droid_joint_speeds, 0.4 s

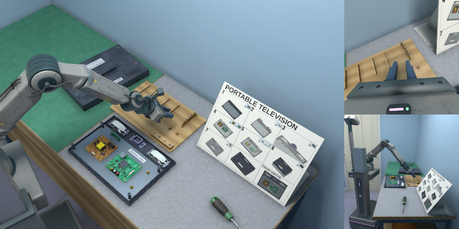R joints 103 44 3 94 -57 -6 54, -50 -703 94, -3 -71 -70, -99 10 -7, 22. Torso joints 542. Base. Camera -960 -157 1286, 56 -35 -75, -53 -85 -1

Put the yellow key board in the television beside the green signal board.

[1.00, 0.66, 1.65, -0.57, -0.30, 0.95, -1.14, 0.80, 0.000, 0.000, 0.000, 0.000]
